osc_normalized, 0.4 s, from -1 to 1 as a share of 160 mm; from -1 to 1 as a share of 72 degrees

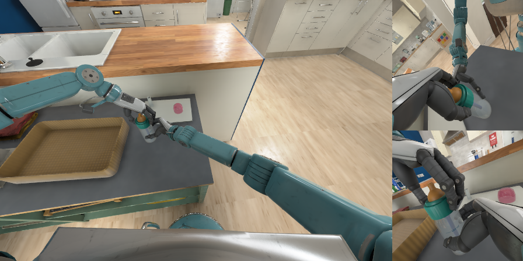R 522 232 61, -12 88 -45, 99 13 -2, 50, tips 16 13 124, 22 77 126, 5 78 125. L 521 236 133, 0 0 -100, -7 100 0, 50, tips 15 -14 124, 21 -79 126, 3 -78 125. Base. Camera 170 2 561, 58 1 -81, 2 -100 0

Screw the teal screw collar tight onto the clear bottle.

[0.000, 0.000, 0.000, 0.000, 0.000, 0.000, 0.27, 0.000, 0.000, 0.000, 0.000, 0.000, 0.000, 0.000, 0.000, 0.000, -0.003, 0.006, -0.007, 0.000, -0.002, -0.351, 0.30, -0.015, 0.000, -0.001, 0.000, 0.000, 0.000, 0.000, 0.000, 0.000, 0.000, 0.000, 0.000]
